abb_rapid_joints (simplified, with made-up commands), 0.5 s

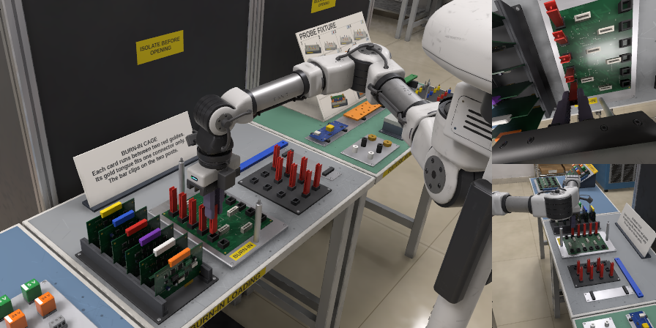R joints 24 97 -95 114 -85 82 -106, 616 245 94, -1 0 -100, 27 -96 0, 14. Torso joints 641. Base. Camera -121 686 737, 70 -49 -52, -55 -83 5
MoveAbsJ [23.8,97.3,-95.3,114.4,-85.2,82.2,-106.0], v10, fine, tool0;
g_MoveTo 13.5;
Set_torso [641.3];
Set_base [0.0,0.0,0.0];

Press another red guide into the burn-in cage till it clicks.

MoveAbsJ [23.8,97.1,-95.6,114.4,-85.6,81.9,-106.0], v10, fine, tool0;
g_MoveTo 0.0;
